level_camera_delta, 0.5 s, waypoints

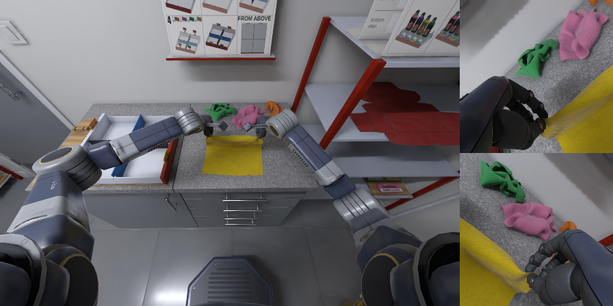R 134 537 511, -1 99 11, -8 -11 99, 0, tips 16 45 121, 24 56 125, 2 51 122, -10 42 56, -22 42 51. L -95 537 518, 1 99 11, -11 11 -99, 0, tips 17 -47 122, 25 -57 125, 3 -50 123, -10 -43 56, -22 -42 51. Base. Head 0 52. Camera 635, 0 79 61, 100 0 0

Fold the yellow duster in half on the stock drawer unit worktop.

R496522438508500500500t503526485i496484493m504489493r500500500l500500500 L495520439508502499500t503472483i495519492m502511493r500500500l500500500 B500500500
